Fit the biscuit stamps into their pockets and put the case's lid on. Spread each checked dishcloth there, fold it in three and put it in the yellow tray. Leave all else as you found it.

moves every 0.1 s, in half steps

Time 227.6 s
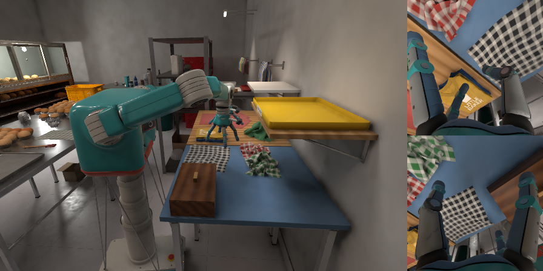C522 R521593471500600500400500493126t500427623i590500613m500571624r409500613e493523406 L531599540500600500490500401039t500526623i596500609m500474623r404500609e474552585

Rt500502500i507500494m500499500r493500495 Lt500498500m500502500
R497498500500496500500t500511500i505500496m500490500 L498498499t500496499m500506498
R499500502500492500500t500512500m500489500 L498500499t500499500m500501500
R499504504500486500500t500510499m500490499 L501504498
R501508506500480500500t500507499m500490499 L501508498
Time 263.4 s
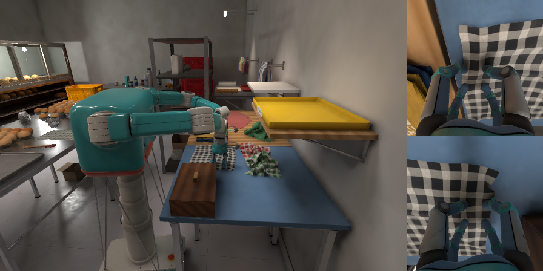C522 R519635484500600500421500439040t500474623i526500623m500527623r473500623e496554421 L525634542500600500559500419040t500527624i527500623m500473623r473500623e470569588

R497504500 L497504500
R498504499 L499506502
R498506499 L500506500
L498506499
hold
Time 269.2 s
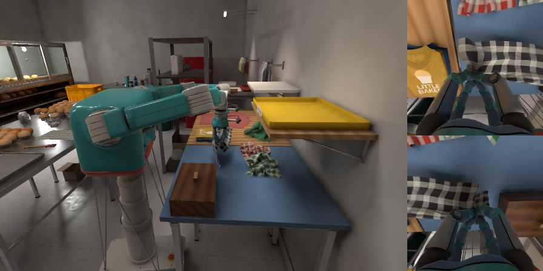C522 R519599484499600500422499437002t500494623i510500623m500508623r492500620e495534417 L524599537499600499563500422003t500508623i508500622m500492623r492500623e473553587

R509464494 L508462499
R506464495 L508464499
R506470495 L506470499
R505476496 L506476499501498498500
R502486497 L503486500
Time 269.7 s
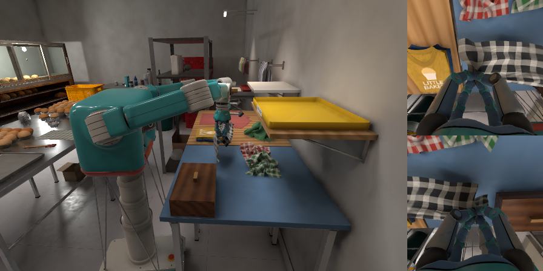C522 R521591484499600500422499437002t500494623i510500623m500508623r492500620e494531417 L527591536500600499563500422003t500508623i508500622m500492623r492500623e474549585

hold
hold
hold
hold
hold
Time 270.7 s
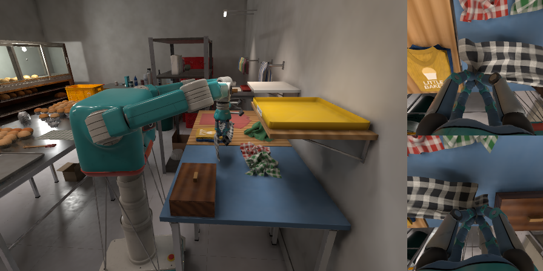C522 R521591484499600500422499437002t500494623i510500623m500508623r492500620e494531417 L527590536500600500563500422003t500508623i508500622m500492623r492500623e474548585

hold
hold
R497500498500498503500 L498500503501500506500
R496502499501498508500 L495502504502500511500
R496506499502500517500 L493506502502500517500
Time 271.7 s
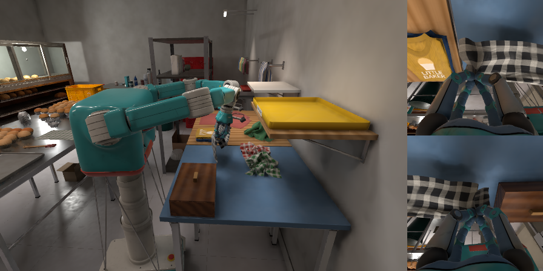C522 R519594484477597503425483436001t500494623i510500623m500508623r492500620e495538420 L524594536476597502561517423003t500508623i508500622m500492623r492500623e478547577

R492508501502500524500 L490508503503500522500
R488510499503500522500 L488510503503500522500
R486514499501500521500 L484514501503500522500
R482518501501500521500e500520510 L482518501504500521500e508466473
R479520501501500521500e500530510 L479520504503500520500e504456478
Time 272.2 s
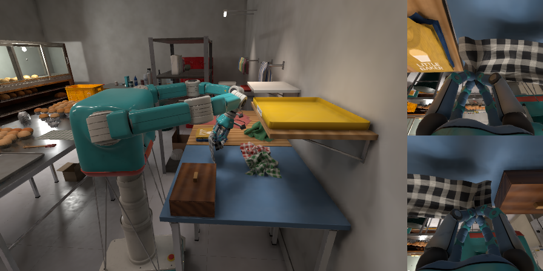C522 R515598484457590504430469436001t500494623i510500623m500508623r492500620e495544424 L520598536456590505556532423003t500508623i508500622m500492623r492500623e481546570

R479520501503500520500 L479516504503500520500e506486479
R479522501501500521500 L479520501501500521500e509508479
R480518503501500521500 L480518503503500520500e507506480
R477520500502500517500t500530474 L478518503502500517500e502504487
R476516499502500511500 L478516503500500513500r540500461e504508495
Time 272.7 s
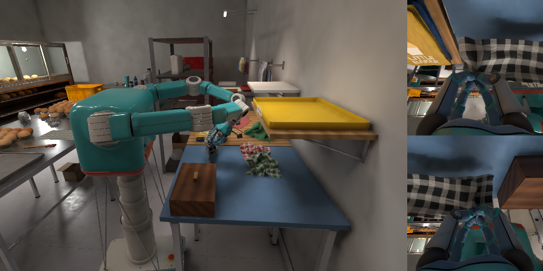C522 R509603485441581506436459435001t500494623i510500623m500508623r492500620e495553426 L515603537440580506549543424003t500508623i508500622m500492623r492500623e483545566

R477518500501500508500 L476516502501500508500e500510507
R477516500501500506500 L475518503e496506515
R474516501499500504500 L475518503500500503500
R476516502499500504500 L475514503500500503500
R476518502 L475516503502500504500
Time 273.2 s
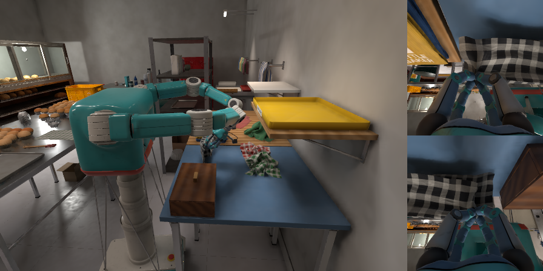C522 R503608486436577507439455435001t500494623i510500623m500508623r492500620e495556424 L508608538436577507547545424003t500508623i508500622m500492623r492500623e482547569

R476516502500500503500 L478516503502500504500
R476516499500500503500 L476516502499500504500
R476516499500500503500 L475516503
R480512500500500503500 L479512504500500503500
R486508499 L486508502
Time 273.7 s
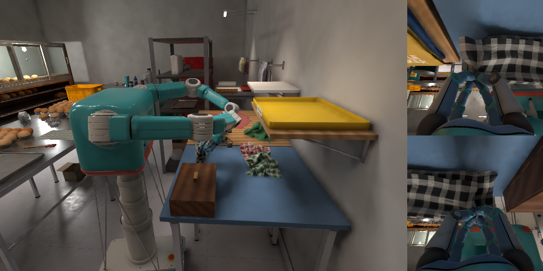C522 R497613486434575507440454435001t500494623i510500623m500508623r492500620e496560421 L503613538434574507545547424003t500508623i508500622m500492623r492500623e481549572

R493504500499500502500 L492504501
hold
hold
hold
hold
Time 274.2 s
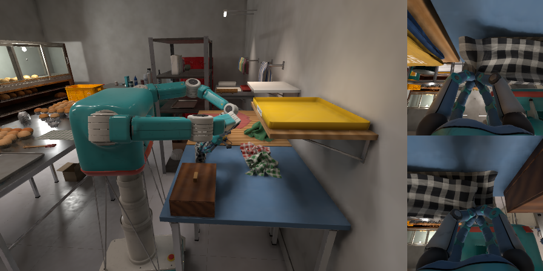C522 R497614486434574507441453435001t500494623i510500623m500508623r492500620e496560422 L502613538433574507545548424003t500508623i508500622m500492623r492500623e481549572

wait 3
R496500499 L496498502
R491502498 L492500501
R488506499 L489504502
R486508499 L486506502
R484508501 L483508502
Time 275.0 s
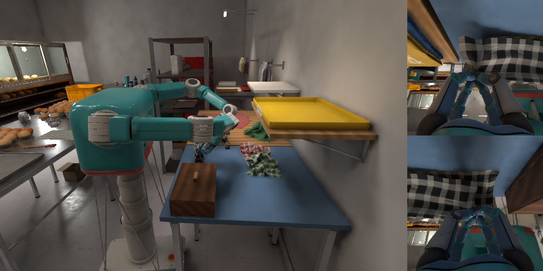C522 R495615487434574507441453435001t500494623i510500623m500508623r492500620e496561421 L500615539433574507545548424003t500508623i508500622m500492623r492500623e480549574

R483506500 L483506502
R483506500 L483504502
R483506500 L483504502
R482504501 L483506502
R482502501 L480504503
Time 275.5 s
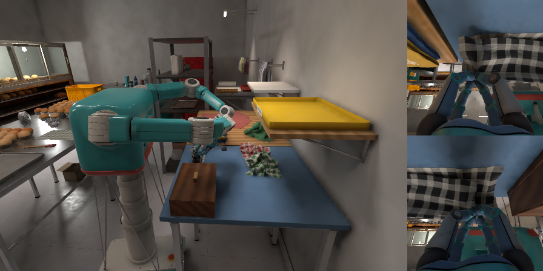C522 R490617487433574507441453435001t500494623i510500623m500508623r492500620e496562419 L496617539433574507545547424003t500508623i508500622m500492623r492500623e479549577

R483502500 L480502503
R482504501 L483502502
R484502501 L486502502
R488500499 L489502502
R494500498 L493500502
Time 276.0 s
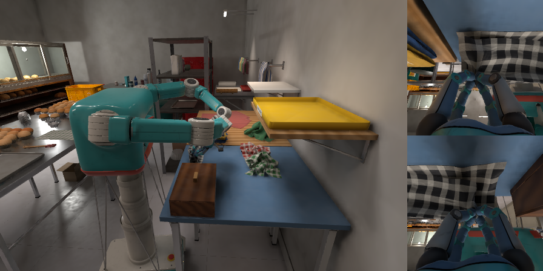C522 R487618487434574507441453435001t500494623i510500623m500508623r492500620e496562418 L492618539433574507545548424003t500508623i508500622m500492623r492500623e478549579

hold
hold
hold
R501500498 L500500500
R506504499502500501500 L504504501
R508508499500500503500 L510508500502500501500
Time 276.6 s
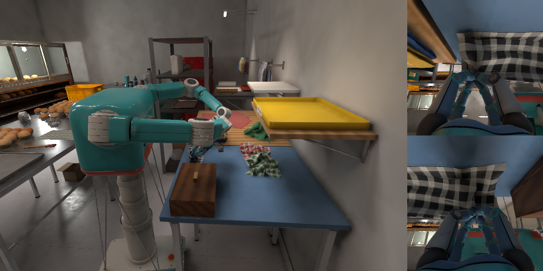C522 R487619487433574507441453435001t500494623i510500623m500508623r492500620e496563418 L492619539433574507545547424003t500508623i508500622m500492623r492500623e478550579

R511510498499500504500 L513510500500498503500
R515508496499500504500 L514508498499500504500
R517506498500500503500 L517506498499500504500
R520504497500500503500 L518506499502500504500
R520504497501500506500 L518504499502500504500
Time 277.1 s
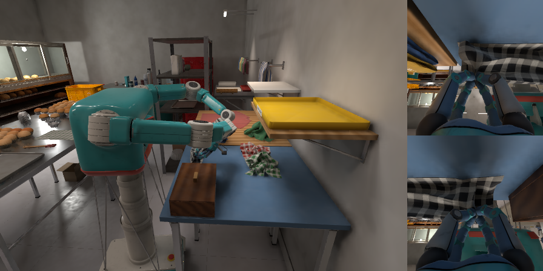C522 R492622487431572507442451435001t500494623i510500623m500508623r492500620e495566421 L497621539430571507543549425003t500508623i508500622m500492623r492500623e480554574

R517504498 L518504499500500503500
R517506498500500503500 L517504498500500503500
R517506498500500503500 L516506499502500504500
R517506498499500504500 L516508499
R516508499499500504500 L517508498500500503500
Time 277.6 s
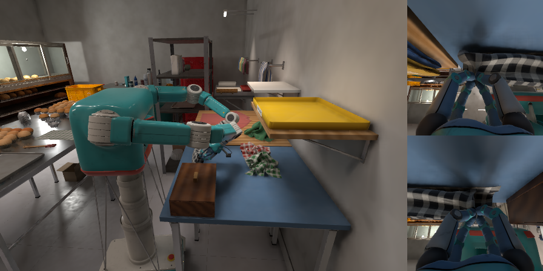C522 R497624486428568507445448435002t500494623i510500623m500508623r492500620e493569426 L502624538428569507542551425003t500508623i508500622m500492623r492500623e483558568

R514508498500500503500 L516508499500500503500
R511506498 L511506498500502503500
R507502498502500501500 L507502498
R504500498 Lm500537462
L500498500
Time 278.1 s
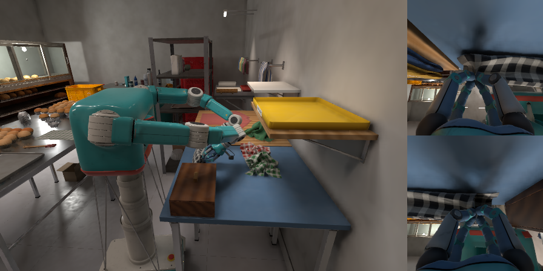C522 R500626486426567508446448434002t500494623i510500623m500508623r492500620e491571431 L505625538426567508540552425003t500508623i508500622m500492623r492500623e484561563

hold
hold
R501498498498500499500 L500498500
R504500498498500496500 L504502501500498497500
R508502499499500494500 L510504500499498494500
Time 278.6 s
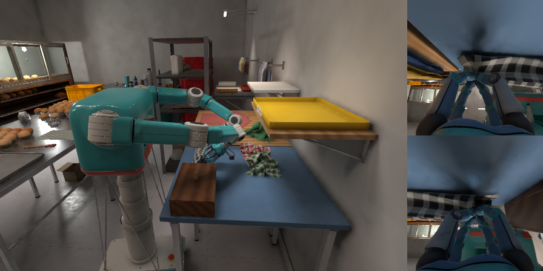C522 R501626486427568508445448435002t500494623i510500623m500508623r492500620e491571432 L506626538427568507542552425003t500508623i508500622m500492623r492500623e484561562

R512504497499500492500 L513504500500500493500
R512506497499498492500 L513506500500500493500
R514506498499498492500 L513506500500500493500
R514506498499500492500 L513506500499500492500
R512506497499500492500 L512506497499500492500
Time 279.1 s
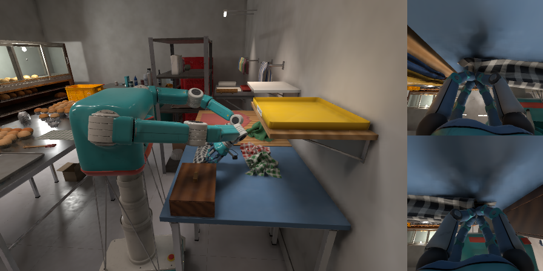C522 R505629485433574507441452435002t500494623i510500623m500508623r492500620e490570434 L510628538432574506545548425003t500508623i508500622m500492623r492500623e484562561

R510508497498500493500 L511508498500500493500
R508510499499500494500 L510510500500500493500
R511510498500500493500 L510510500498500493500
R510510497499500492500 L510510500498500493500
R507508498 L508508499499500494500
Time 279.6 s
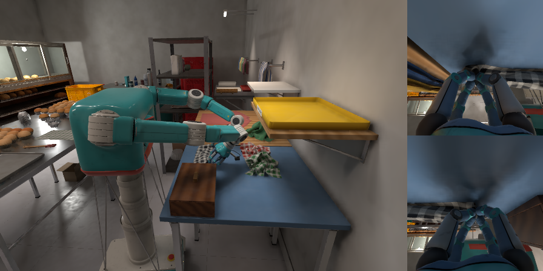C522 R508632485438578506438455435002t500493623i510500623m500508623r492500620e489571436 L514632537437578505548544424003t500508623i508500622m500492623r492500623e485563559

R506504499501500496500 L504506501501500496500
R503502500500500497500
hold
hold
hold
hold
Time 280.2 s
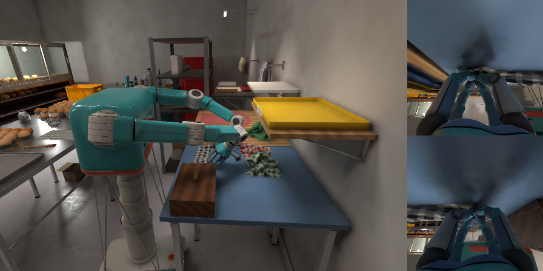C522 R509633485439579506438456435002t500494623i510500623m500508623r492500620e488571438 L514633537438578506549544424003t500508623i508500622m500492623r492500623e485564559

R496490499499500492500 L497490500500500493500
R494482498498500486500 L496482499499502484500
R492472497499500479500 L494472501497502478500
R490468500499500472500 L492466501496500472500e484440558
R490468500499500469500 L492466501497500468500
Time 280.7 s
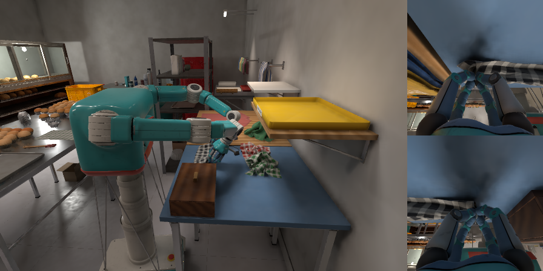C522 R508629485452587505432465436002t500493623i510500623m500508623r492500620e495563425 L514628537451587505554535423003t500508623i508500622m500492623r492500623e482554569

R492470497497502468500 L493468500497500468500
R494472498497502468500 L496472502497500468500
R496476499497500470500 L496476502497500468500
R497478498497500470500 L497478500496500469500
R500482497497500468500 L500480500496500469500
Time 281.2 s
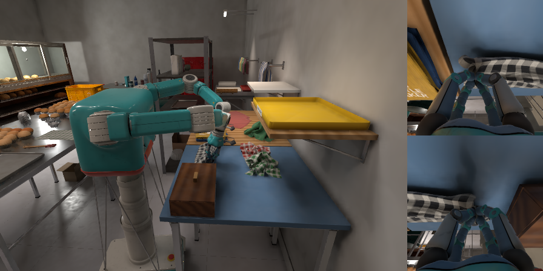C522 R508623485479598503424485437001t500493623i510500623m500508623r493500620e497550418 L513622537479598502562515423003t500508623i508500622m500492623r492500623e475543581

R502486497497500468500 L504484501497500468500
R506488499497500468500 L507488500497500468500
R512496497496500469500 L513494500499500469500
R520502497496500469500 L518500499497500468500
R522506497497500468500 L522506497497500468500r540500460
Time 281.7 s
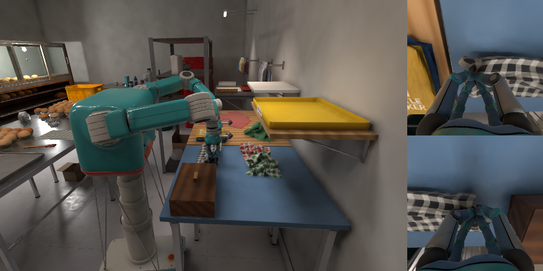C522 R512622485508600499423506437001t500493623i510500623m500508623r493500620e496541419 L517621537509600499563494422003t500508623i508500622m500492623r492500623e470539588

R524508495497500468500 L523510500497500470500
R526512495497500475500 L524512498497500478500i464500464
R528514496498500486500 L527512498498500486500
R528514496 L532512497499498492500
R529514495500500497500 L532512497
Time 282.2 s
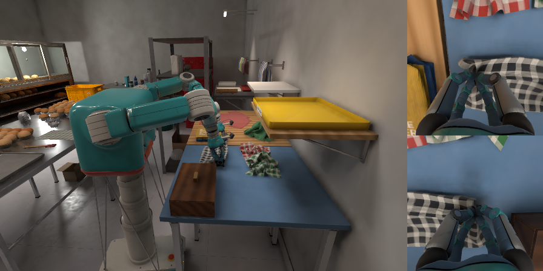C522 R520625484526597498425519437001t500494623i510500623m500508623r493500620e495540422 L525625536526597498561482423003t500507623i508500622m500492623r492500623e471542588

R529514495500500497500 L530514497500500497500
R528514496 L527516498
R520516497500500510500 L520514500501500508500
R508516499501500521500 L510514500503500520500
R501514498502500527500 L502514501504500528500
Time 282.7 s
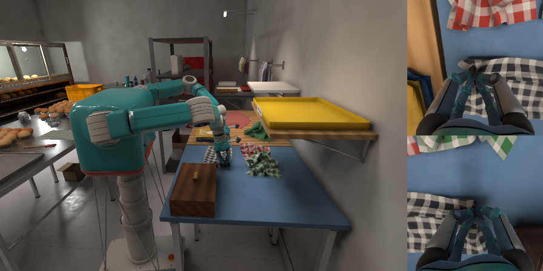C522 R526630483519598498424514437001t500494623i510500623m500508623r493500620e496547422 L532630535520598498562486423003t500507623i508500622m500492623r492500623e475546583

R496512499503500530500 L496512502504500528500
R493508500503500525500 L494508501502500524500e515508474
R494506501502500517500 L494504501502500517500e511504478
R496502499500500510500 L497500500503500510500
L497498500
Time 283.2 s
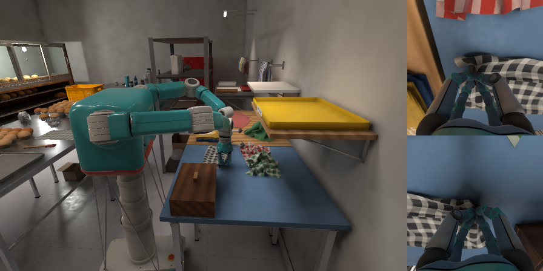C522 R525633483501600500422501437001t500494623i510500623m500508623r493500620e496553422 L531632535501600500563500422003t500507623i508500622m500492623r492500623e479549576

hold
hold
R496488499 L496488502
R493478500 L493478502
R490468500 L489466502
